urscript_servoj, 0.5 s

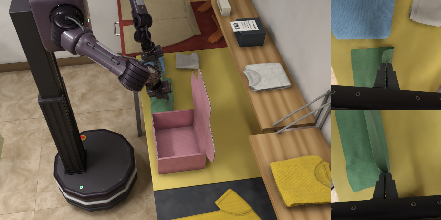R joints 74 41 -125 102 -19 -29 -128, 447 -116 94, 37 24 -90, 93 -16 34, 2. L joints 75 35 -125 102 -26 -34 49, 445 94 96, 38 -18 -91, 92 -3 39, 2. Torso joints 909. Base. Camera 287 -1337 1397, 8 66 -75, 99 -14 -1
servoj([1.2970, 0.7172, -2.1855, 1.7872, -0.3337, -0.5024, -2.2400]) # right
rq_move(251) # right
servoj([1.3119, 0.6083, -2.1772, 1.7789, -0.4459, -0.5894, 0.8492]) # left
rq_move(251) # left
set_torso([0.909])
set_base([0.000, 0.000, 0.0000])

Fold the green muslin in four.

servoj([1.1245, 0.7648, -2.2238, 1.8152, -0.0697, -0.6385, -2.4713]) # right
rq_move(255) # right
servoj([1.1150, 0.6178, -2.2085, 1.8028, -0.1679, -0.8137, 0.6375]) # left
rq_move(254) # left
